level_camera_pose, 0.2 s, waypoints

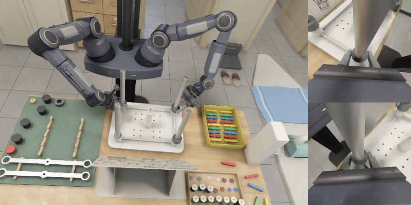R -54 987 741, 52 71 48, 67 0 -74, 49. L 248 987 735, -63 71 -31, -45 0 89, 49. Base. Camera 1061, 10 79 61, 99 -13 0
R486747435552571548567500426049 L562747434437571469455500589049 B500500500

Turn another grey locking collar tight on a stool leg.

R486747435563571532545500411045 L562747433431571487481500598045
